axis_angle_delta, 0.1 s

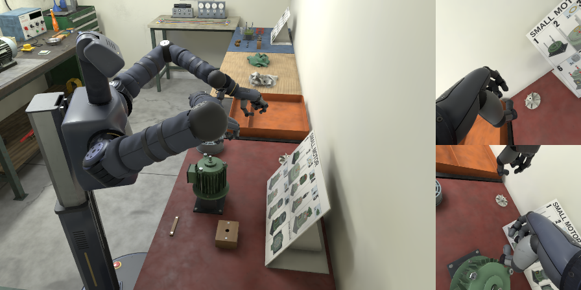R 458 -4 218, 1 -1 -100, 96 28 0, 10, tips 17 29 106, 18 64 108, 7 43 74, -10 41 66, -22 39 60. L 620 130 245, 36 -6 -93, -87 34 -36, 10, tips 17 -29 106, 18 -65 108, 6 -43 74, -10 -40 66, -22 -39 60. Base. Camera 215 -1022 873, 17 83 -54, 98 -21 -1

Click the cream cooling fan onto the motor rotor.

right position: 0.2 0.0 -0.1; rotation: -0.21 0.98 -0.02 0.1; thumb: 0.0 -0.1 0.1; index: 0.0 0.0 0.0; middle: 0.0 0.0 0.0; ring: 0.0 0.0 0.0; little: 0.0 0.0 -0.1
left position: 0.2 0.0 -0.1; rotation: -0.09 0.99 0.08 0.1; gripper: 2.1; thumb: 0.1 1.0 1.2; index: -0.1 -1.3 1.3; middle: -0.1 -0.3 1.8; ring: 0.0 0.0 0.0; little: 0.0 -0.1 0.0
